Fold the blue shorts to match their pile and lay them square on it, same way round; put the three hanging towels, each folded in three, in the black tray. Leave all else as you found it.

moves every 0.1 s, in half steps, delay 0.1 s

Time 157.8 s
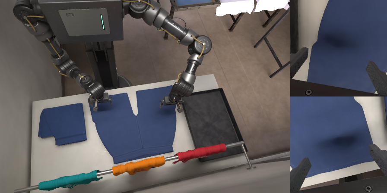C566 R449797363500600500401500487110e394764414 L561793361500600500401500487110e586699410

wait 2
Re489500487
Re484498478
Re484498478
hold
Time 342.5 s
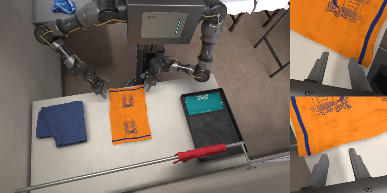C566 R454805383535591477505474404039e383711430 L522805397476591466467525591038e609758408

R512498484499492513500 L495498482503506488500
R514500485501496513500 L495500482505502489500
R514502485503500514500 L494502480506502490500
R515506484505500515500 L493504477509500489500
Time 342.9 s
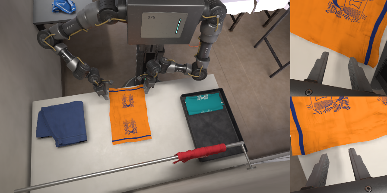C566 R456805380527594478513474404039e386716426 L521805393483594469475526593038e605760412

R519508481506500513500 L493508477512500489500
R519510481508500514500 L489508476512500489500
R519510481508498517500 L490510475512500489500
R519510481508498517500 L490510475512502489500
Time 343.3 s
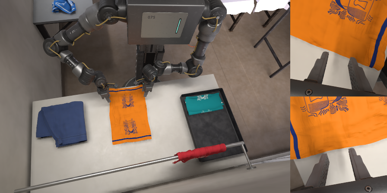C566 R460807377517597482515479403039e393724418 L519806389491597477477520595038e597763419

R519510481508498514500 L491512477511502490500
R517510485507500511500e545520441 L491510477510502492500
R514510485507500511500e539512442 L492508483510500492500
R512508489505498510500e531508451 L494506487507500493500
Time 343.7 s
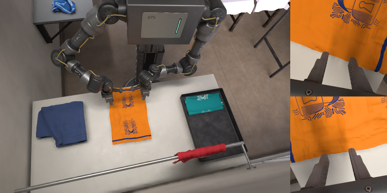C566 R464809373507599487518486403039e402731406 L517809383498599485480514597038e587763421

R510504492505498508500e524504463 L496504491506500494500
R505502496502500504500e513500480 L499502494
hold
hold
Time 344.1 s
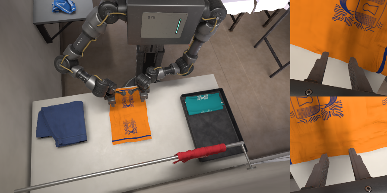C566 R465810371502599490520489403039e407732398 L516810381502600490480510598038e583762421

hold
hold
R502500497 L502500497 B499500499
R504500493 L503500492 B498500497
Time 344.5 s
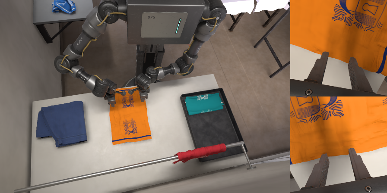C566 R465810371502599490520490402039e407732398 L516810381502599490480510597038e583762421

R505498489500498500500 L504500490 B496500494
R504498486 L505500489 B494500491
R507500481 L507500485500498500500 B493500488
R510500476499498502500 L509498482500496500500 B491500487
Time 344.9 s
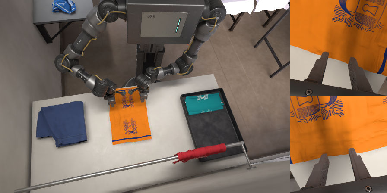C566 R465810371502599490519490402039e407732400 L515810381502599490482510598038e582762421

R513500470500496500500 L512500477498496499500 B490500485
R516498465500494500500 L513500473498494499500 B489500483
R518498460500494500500 L517500470500494500500 B488500481
R521500457500494500500 L517498468499494502500 B486500480
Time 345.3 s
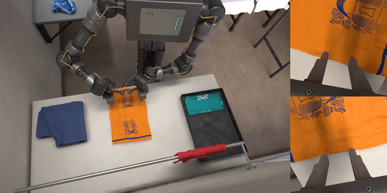C566 R463810372502599490517490402039e408732406 L514810381502599490483511598038e580761422

R522500455500492500500 L520500467500492500500 B486500479
R524500454498492499500 L522500466500492500500 B485500477
R526498448498492499500 L523500462500492500500 B485500476
R527500447500492500500 L525500461500492500500 B484500476
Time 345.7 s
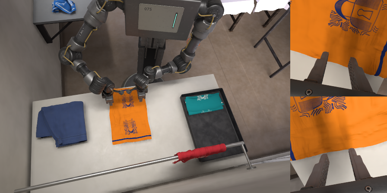C566 R462810373502599490516490402039e410733413 L513810382501599490484510598038e578761424

R529498445499490502500 L526498461500492500500 B484500476
R530500445499490502500 L527500462498490499500 B484500477
R529498445500490500500 L527500461498490499500 B485500477
R529498447500492500500 L525500463500490500500 B485500477
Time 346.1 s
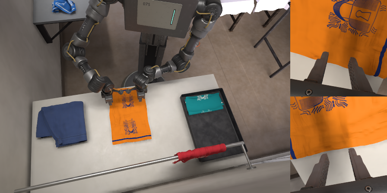C566 R461810374501599490516490402039e414733419 L512810382501599490485510598038e577761426

R528500448500492500500 L526500465500492500500 B485500478
R528500450500492500500 L525500466500492500500 B486500479
R528498452498492499500 L525500468500492500500 B487500480
R528500456498492499500 L524500470500492500500 B488500482
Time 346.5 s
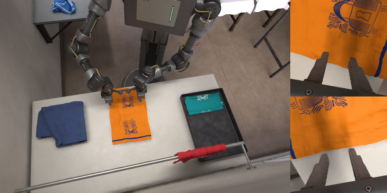C566 R461810374501599490515490402039e419732425 L512810382501599490485510598038e576761428

R527500458500492500500 L525500472500492500500 B489500484
R525500463500492500500 L524500475500492500500 B491500486
R521498466500492500500 L520500479500492500500 B492500488
R520500472500494500500 L519500484500494500500 B494500491
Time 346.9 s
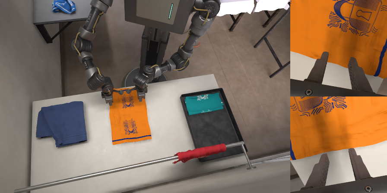C566 R461810373502599490516490402039e424730428 L512810382501599490484510598038e575761429

R518500476500496500500 L516500487500496500500 B495500494
R516500483500496500500 L514500491500496500500 B497500496
R513500489 L512500495
R510500492500498500500 L509500496500498500500
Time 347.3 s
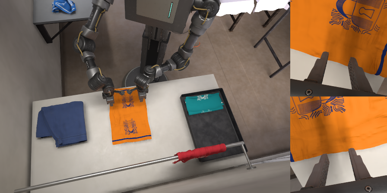C566 R463810372502599490518490402039e428729428 L514810382501599490482510598038e576761430

R507500496 L507500497500498500500
R505500497 L504500499
hold
hold
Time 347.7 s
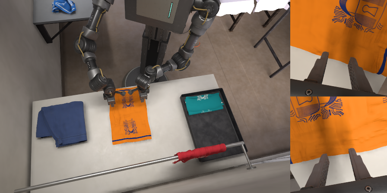C566 R465810371502599490519490402039e429729427 L515810381501599490481510598038e577761430

hold
R500508500502500500500 L500508500502500500500
R501518502504502501500 L502518499504502501500
R503524503504502501500 L504526499506502501500
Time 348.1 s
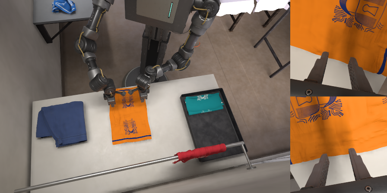C566 R465811371502600491519490402039e430729427 L515811381501600490481510598038e577761430

R503530503506502501500 L502530499506502501500
R503534505508502502500 L502532499506502499500
R501532502506502501500 L504532499506502499500
R501520502 L502520500504502501500
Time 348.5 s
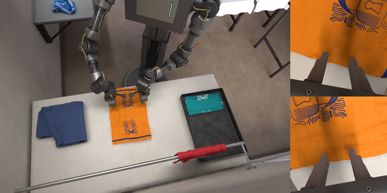C566 R466817372501600495517495402039e434730425 L516817380501600495482505598038e574761433

hold
R502500500500500500500 L500500500
R502508500502502500500 L502510499502500500500
R501520502506502501500 L502522499504502501500
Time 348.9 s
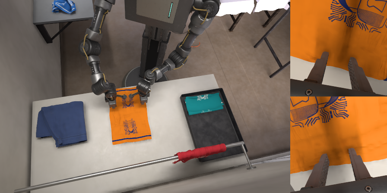C566 R466819372501600496517496401039e436731425 L516819381500600497483503599038e573761434

R501524502 L502524499504502501500
R502520500504500501500 L502518499504502501500
L502510500
R501506502500502500494 L502506500500500500494
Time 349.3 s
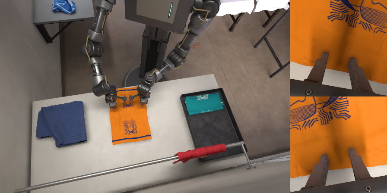C566 R466824372500600500516500401039e440731423 L517824380500600500485500599038e570761435

hold
hold
hold
R500504500500500498494 L500504500500500498494
